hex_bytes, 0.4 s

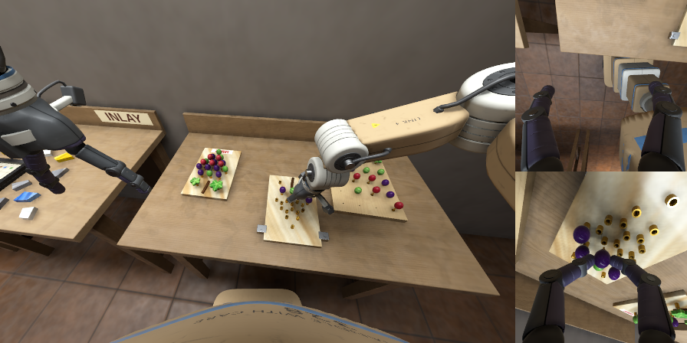R 141 487 327, -2 93 38, -87 17 -47, 17, tips 0 -16 146, 0 18 146. L -272 238 175, 0 100 0, 100 0 1, 126, tips 0 75 146, 0 -74 147. Base. Camera 558, 0 75 66, 100 0 0

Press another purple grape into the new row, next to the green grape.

8177EE802800800800FB1800800800800800800800800800800800800000800800800800800800800800800
